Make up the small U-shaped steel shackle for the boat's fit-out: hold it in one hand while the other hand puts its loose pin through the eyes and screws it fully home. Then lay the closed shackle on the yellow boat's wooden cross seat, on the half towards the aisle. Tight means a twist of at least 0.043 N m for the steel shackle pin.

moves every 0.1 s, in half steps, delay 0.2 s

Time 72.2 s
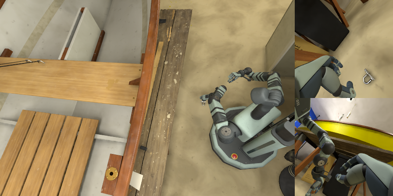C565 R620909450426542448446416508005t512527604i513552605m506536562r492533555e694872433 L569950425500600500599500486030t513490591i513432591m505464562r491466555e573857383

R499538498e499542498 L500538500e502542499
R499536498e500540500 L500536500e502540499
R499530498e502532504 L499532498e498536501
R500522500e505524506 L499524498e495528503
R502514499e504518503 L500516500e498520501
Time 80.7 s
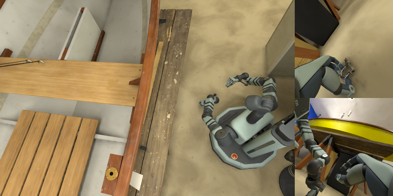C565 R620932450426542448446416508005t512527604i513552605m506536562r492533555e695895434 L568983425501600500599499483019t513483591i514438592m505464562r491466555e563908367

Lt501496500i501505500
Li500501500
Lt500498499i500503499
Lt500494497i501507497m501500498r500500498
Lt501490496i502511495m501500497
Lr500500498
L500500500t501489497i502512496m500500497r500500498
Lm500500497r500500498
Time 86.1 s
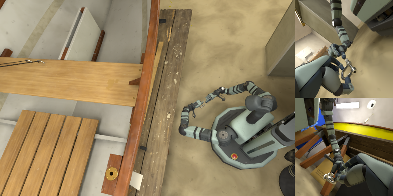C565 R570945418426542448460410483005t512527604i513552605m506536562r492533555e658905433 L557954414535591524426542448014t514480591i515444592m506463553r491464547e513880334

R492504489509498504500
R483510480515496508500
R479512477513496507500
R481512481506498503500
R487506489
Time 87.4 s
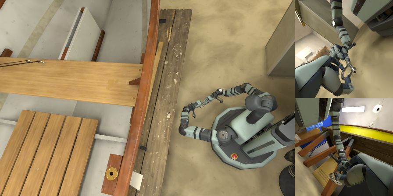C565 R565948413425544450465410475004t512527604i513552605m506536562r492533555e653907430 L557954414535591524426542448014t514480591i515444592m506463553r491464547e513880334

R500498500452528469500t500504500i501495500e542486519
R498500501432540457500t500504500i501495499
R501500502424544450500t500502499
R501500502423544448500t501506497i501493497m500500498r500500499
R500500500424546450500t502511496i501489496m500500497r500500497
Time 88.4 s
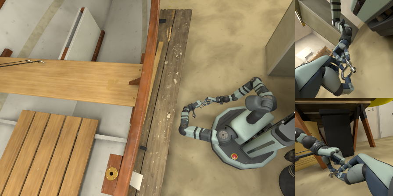C565 R565949413426544449439488579000t512532604i515544605m506536559r492533552e671898438 L557954414535591524426542448014t514480591i515444592m506463553r491464547e513880334

R502500499437538456500
R500500500437536458500m500500497r500500498
R503502501437536456500e450472508
R503502501432540452500
R503502501428542449500m500501499r500501499
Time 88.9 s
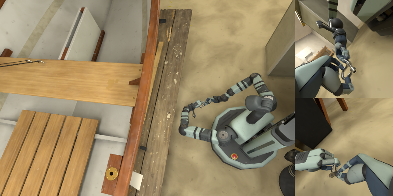C565 R565949413425543450480559579000t512532604i514544605m506536555r492534550e666888443 L557954414535591524426542448014t514480591i515444592m506463553r491464547e513880334

R502500499425544447500
R502500499427542450500 L502498499
R502498499452526469500e469502493
R501498497482510487500t504511496m500501499r500501499
R499500498496502497500
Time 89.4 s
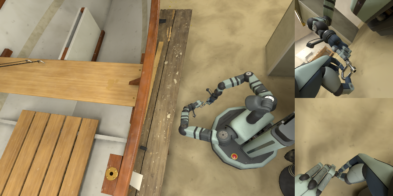C565 R566949413425544450537590523000t512532604i514544605m506537554r492534548e652882443 L557954414535591524426542448014t514480591i515444592m506463553r491464547e513880334

R500500500
Rt503508497i501493497
R500500500501498502500t501503499i500497499
R500500500502496504500t500499500i500501500
R500500500505496504500
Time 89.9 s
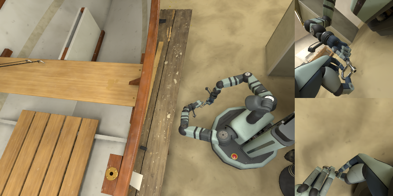C565 R566949413425544450543589514000t512532604i514544605m506538553r492535547e651883443 L557954414535591524426542448014t514480591i515444592m506463553r491464547e513880334

R500500500507496505500t500499500i500501500
R501498502518490513500t500499500i500501500
R505496504534480523500t501497500i500503500
R507496505556466538500t501495500i499506500m500500502r500499503
R507494505574456551500m500499505r500499504
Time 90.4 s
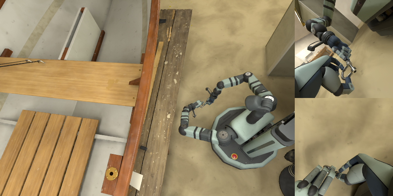C565 R566950413425543449537590523000t512530604i514546605m506538553r492535547e653883443 L557954414535591524426542448014t514480591i515444592m506463553r491464547e513880334

R506494503574456551500t500498500m500497505r500498505e572528496
R506494503567462546500m500499504r500499505
R504496503564464545500t500501500r500500504
R501496502564464545500m500500502
R501498502564464545500
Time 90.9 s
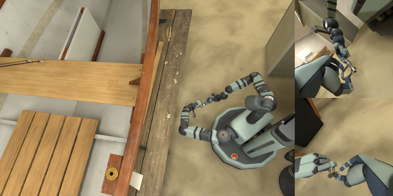C565 R568948414426543449484563576005t512526604i513552605m506536558r492533552e668887443 L557954414535591524426542448014t514480591i515444592m506463553r491464547e513880334

R500498504571460549500m500500502r500500501e520542478
R499498503578454554500m500500502
R500498500585452559500 Lt499489495i502511494r500500499
R499496498586450561500m500500502
R497498495585450559500
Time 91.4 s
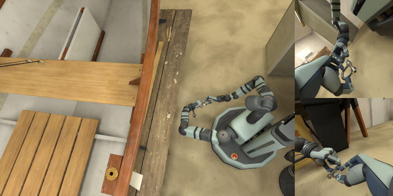C565 R568948415426544449440492579005t513527604i513552606m506536560r492534555e675897439 L557954414535591524426542448014t514480591i515444592m506463553r491464547e513880334

R495500494587450558500
R491504491587450558500
R487506489584450557500e427538464
R493506490563462542500
R498502496528482519500
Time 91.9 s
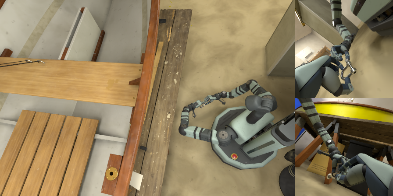C565 R566948414425544450446416508005t513527604i513552606m506536562r492534555e661904434 L557954414535591524426542448014t513479591i515444591m506463553r491464546e513880334

R500498500506496503500
hold
Ri500499500
Rt500503500i500496500
Rt500504500i500495500
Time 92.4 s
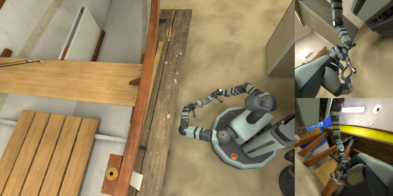C565 R565949413426544449464410475005t513527604i513552606m506536562r492534555e654908430 L557954414535591524426542448014t513479591i515444591m506463553r491464546e513880334

R500498500493506495500t500504500i500494500
R500498500482512487500t500504500i501494500
R500498500462522475500t500504500i501494499 Lt502490495i502511495
R500498500438536460500t500504500i500497499
R500500500425544451500t501503499i501495498
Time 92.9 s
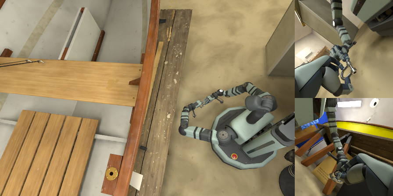C565 R565949413425544450457411486000t513531605i514546606m506536562r492534555e656907431 L557954414535591524426542448014t513479591i515444591m506463553r491464546e513880334

R500500500423546448500t501508497i501492497m500500498r500500498e555482514
R500500500423546448500t502511495i502487495m500500497
R502500499424544450500r500500497
R502500499424544450500t502511496m500500497
R502500499423546448500i502489496m500500497r500500498e516476514
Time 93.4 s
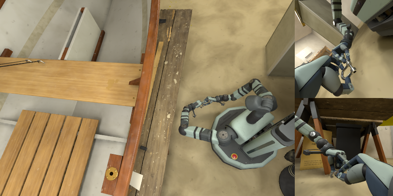C565 R565949413426544449433457561000t512532604i514544605m506536560r492534554e669902436 L557954414535591524426542448014t514479591i515444591m506463553r491464546e513880334

R502502499427544450500r500500498
R502500499433540454500
R500500500436538455500m500500497r500500498e478466518
R500500500437536456500
R502500499437536458500t503511496r500500498
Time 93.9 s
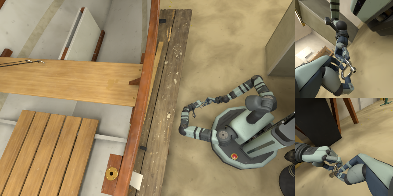C565 R565949413425543449463537585000t512532604i514543605m506536557r492534551e672894440 L557954414535591524426542448014t514479591i515444591m506463553r491464546e513880334

R502502499434538456500
R503502501429542451500i502490496m500501499r500501498
R501500502425544447500e436482499
R500500500422544446500
R501498497440534459500
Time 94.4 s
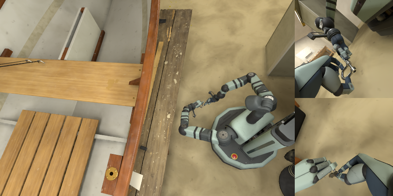C565 R566949413425543450516586549000t512531604i515543605m506537554r492534548e659886443 L557954414535591524426542448014t514479591i515444591m506463553r491464546e513880334

R499498498472516481500t504512496m500501499r500501499
hold
hold
hold
R500498500502498504500t502505498i500495498
R498498501505496504500t500499500i500499500
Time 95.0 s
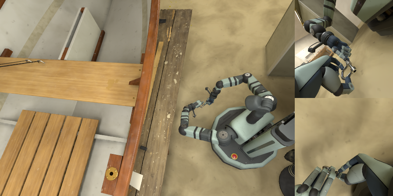C565 R566949412426544450544589513000t512532604i515543605m506538553r492536547e651885442 L557954414535591524426542448014t514479591i515444591m506463553r491464546e513880334

R500500500506496503500i500501500
R500498500507496505500t500499500
R503498501518490513500i500501499
R505498504535480524500t501499500i500503500
R505496506557466540500t501496500i499510500m500499501r500499501e549512504
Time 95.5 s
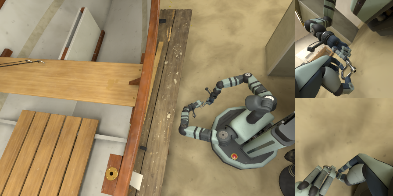C565 R566949412426544449540590518000t511530604i515543606m506538553r492536547e652885442 L557954414535591524426542448014t514479591i515444591m506463553r491464546e513880334

R507494505573456550500t502495500i498515499m500499504r500499504e568522500
R509494504573456550500i498510498m500500505r500498505
R506494503567460546500t501499500i499504499m500500505r500498505
R504496503564464545500t500501500i499498500m499500504r500499505
R501498502564464545500t500502500i500498501
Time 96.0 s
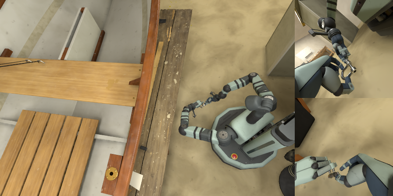C565 R567948414426543449495572569008t512525604i514554605m506537556r492535550e665888443 L557954414535591524426542448014t514479591i515444591m506463553r491464546e513880334

R501498502564464545500
R499496503571460549500m500500502e519540476
R499496503578456554500i500499500r500500501
R500498500585452559500
R499498498588450560500m500500501
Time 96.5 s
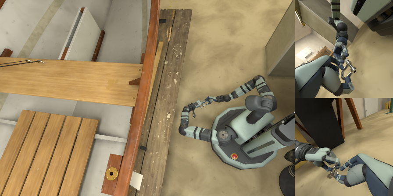C565 R567948415426544449447510585006t513526604i513553605m505537560r492534555e676896439 L557954414535591524426542448014t514479591i515444591m506463553r491464546e513880334

R497498495587448558500
R494500492587448558500m500500501
R491504491585450559500
R490506489584450557500e427534468
R493504490563462542500
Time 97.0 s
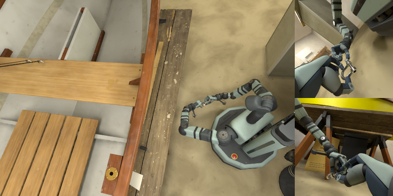C565 R567948414425544450439425525006t513526604i513552605m505537562r492533556e667903435 L557954414535591524426542448014t514479591i515444591m506463553r491464546e513880334

R496502497527484517500
R499500498506496503500
hold
Rt500499500
Rt500503500i500497500
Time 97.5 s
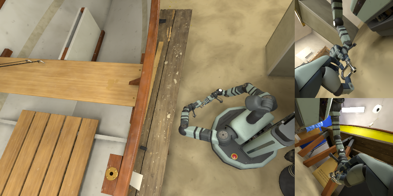C565 R565949413425543449465410474006t513526604i513552605m505537562r492533556e655908430 L557954414535591524426542448014t514479591i515444591m506463553r491464546e513880334

R500498500499502498500t500504500i500496500
R500498500492506493500i500495500
R502498499482512487500t500504500i501495500
R501498502462524475500t500504500i501495500
R500498500438536460500t500504500i501495500
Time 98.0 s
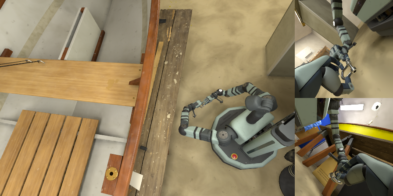C565 R565949413425544450461410480000t513529604i513548605m505537562r492533556e656907431 L557954414535591524426542448014t514479591i515444591m506463553r491464546e513880334

R500500500426542453500t500502499i500497499
R500500500422544450500t501506498i501493497m500499499r500500499
R500500500423546448500t502510496i502489495m500500497r500500497e549488508
R500500500423546448500t502512496i501491496
R502502499423546448500t502517495i501491496m500500497
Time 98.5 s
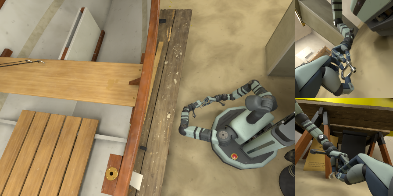C565 R565949413425543449434442548000t512530605i514543605m505537562r492534555e668904435 L557954414535591524426542448014t514479591i515444591m506463553r491464546e513880334

R502500499424544450500i502490496m500500497r500500498
R502500499427542450500t503515495i502490496r500500498e503476514
R502502499430540453500m500500497r500500498
R502502499434538456500
R501500497437536458500t505514495i501488495m500500498r500500498
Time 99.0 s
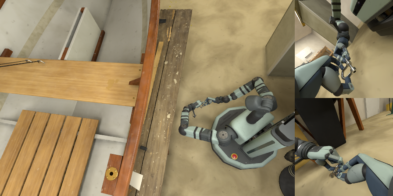C565 R565949413426543449454523586000t511532605i516542605m505537557r492534551e674898438 L557954414535591524426542448014t514479591i515444591m506463553r491464546e513880334

R502500499439536457500i501488495m500500498r500500498e451474514
R502500499435538453500
R503500501428542449500
R503500501426544449500t506513496m500501498r500501499
R502500499423544448500e438490494
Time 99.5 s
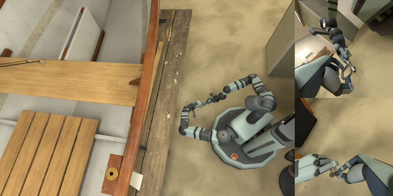C565 R565949412425543450504579561000t511533604i516543606m505537554r492534549e663891442 L557954414535591524426542448014t514479591i515444591m506463553r491464546e513880334

R501500497440534459500
R501500497472516481500
Rr500501499
hold
hold
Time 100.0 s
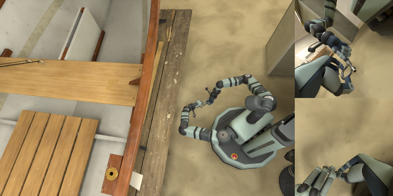C565 R566949412425544450544589513000t512532605i516543606m505538552r492535548e651887441 L557954414535591524426542448014t514479591i515444591m506463553r491464546e513880334

R500500500501498502500t503506498i500494498
R498500501504496503500t500499500i500501500r500499501
R500500500505496504500
R499498498505496504500
R500498500514492509500t501500500i500501500
R504498503528484519500t501499500i500502500
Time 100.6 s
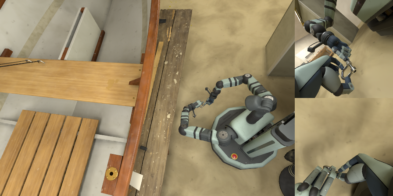C565 R566950412426544449542590516000t512531605i515545606m505538552r492535548e652887441 L557954414535591524426542448014t514479591i515444591m506463553r491464546e513880334

R506496503549472533500t501495500i500506500m500500501
R507496505570458547500t500493499i498507499m500499505r500500504
R507494505574456551500t500495499m500498506r500499505e577524496
R506494503568460548500t500499500i498503500m500498506e578532489
R505494504564462545500m500500505r500500504
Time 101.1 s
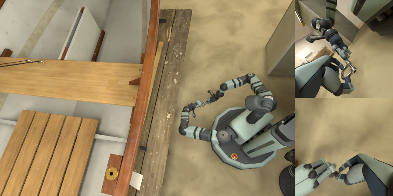C565 R566949413426544449512583554004t513527605i515549606m505538553r492534549e660888443 L557954414535591524426542448014t514479591i515444591m506463553r491464546e513880334

R502496504564464545500t500502500m500500504
R500496504564464545500m500501503
R500496504567462546500e526536477
R499496503575458553500
R498498501583452558500
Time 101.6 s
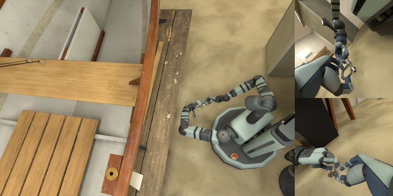C565 R567948414426544449459531586006t513526604i513553606m505536561r492534555e676896439 L557954414535591524426542448014t514479591i515444591m506463553r491464546e513880334

R500498500585450559500
R497498499586450561500
R495500496587450558500e450526486
R492502493587450558500
R490504489585450559500
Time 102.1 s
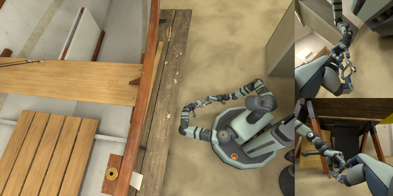C565 R567948415426544449433444549005t512527604i513552606m505537562r492534555e673903435 L557954414535591524426542448014t514479591i515444591m506463553r491464546e513880334

R490504489573454550500
R495502494542474528500
R499500498
hold
hold
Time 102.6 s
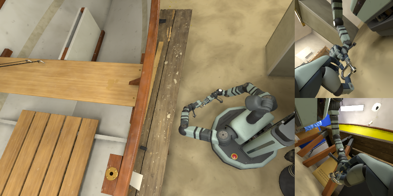C565 R565949413426543449464410475005t512527604i513552606m505537562r492534555e656908430 L557954414535591524426542448014t514479591i515444591m506463553r491464546e513880334

Rt500502500i500497500
R500500500498502496500t500504500i500494500
R500500500488508490500t500504500
R501498502475516482500t500504500i501494500
R500498500454528468500t500504500i501494499
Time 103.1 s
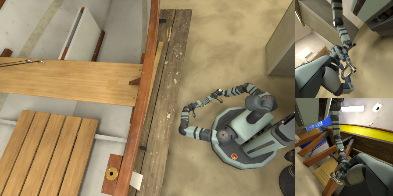C565 R565949413426544449463410477001t513529604i513549606m505537562r492534555e656908430 L557954414535591524426542448014t514479591i515444591m506463553r491464546e513880334

R500498500434540456500t500504500
R500500500424546450500t501503499e563492508
R500500500421546449500t502507497i501492497m500500499r500500499
R502500499424546450500t502512495i502489495m500500497r500500497
R500500500424546450500i502489496
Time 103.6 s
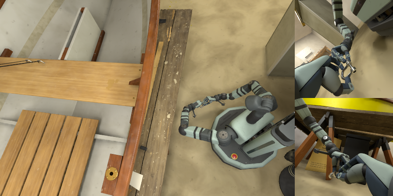C565 R565949413426544449435435539000t512531605i514545606m505537562r492534555e668905433 L557954414535591524426542448014t514479591i515444591m506463553r491464546e513880334

R502502499423544448500m500500497e521484509
R503500501426544449500m500500497r500500498
R502500499429542451500i501489496r500500498
R501500497433540454500t503510497m500500497r500500498e481474519
R501502497437538456500
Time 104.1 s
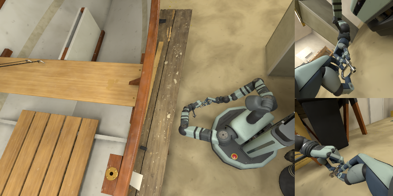C565 R565950413426544449449514585000t512532604i515544606m505537558r492534552e675901436 L557954414535591524426542448014t514479591i515444591m506463553r491464546e513880334

R502502499439536457500m500500498r500500498
R501500502437536456500t503511496m500500498
R501500502432540452500e432478508
R502500499428544449500m500501498r500501498
R502500499425546447500
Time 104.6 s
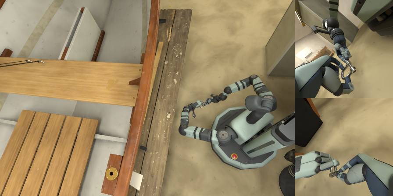C565 R565950412426543449497574567000t513531604i514543605m505537555r492534549e666893441 L557954414535591524426542448014t514479591i515444591m506463553r491464546e513880334

R500500500427542450500
R500498500452526469500
R500498500482510487500i502490496r499501499
Lt499490496
hold
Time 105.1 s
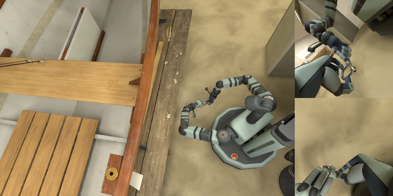C565 R566950412426544450543589514000t512531604i514544606m505538553r492535547e651889441 L557954414535591524426542448014t515479591i515443591m506463553r491464546e513880334

Rt502509497i501492497
R500500500502498504500t501503499i500497499
R500500500505496506500t500499500i499500500
R500500500505498506500i500501500
R500498500507496505500t500499500
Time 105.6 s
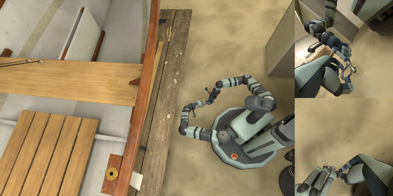C565 R566950412426544449543589515000t512531604i514544606m505538553r491536546e651889441 L557954414535591524426542448014t514479591i515443591m506463553r491464546e513880334

R503498501518488513500i500501500e515508499
R504496503535480524500t501497500i500503500
R506496503556468538500t501495500i499507500m500499502r501499503
R507494505573456550500m500499503r501499504
R507494505574456551500t500498500m500499506r500500505e582526493
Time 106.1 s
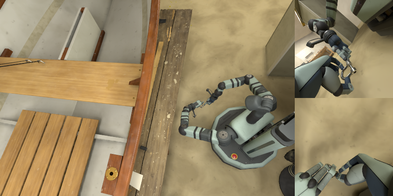C565 R566949413425543450526589538001t512528604i514546606m505538553r491536546e655890441 L557954414535591524426542448014t513479591i515444591m506463553r491464546e513880334

R506494503568460548500m500500504r500499505e578532484
R505496502563464544500t500501500r500499504
R501496502563464544500m500500502r500499504
R499498503564464545500t500501500m500500502
R499498503571460549500e521534475
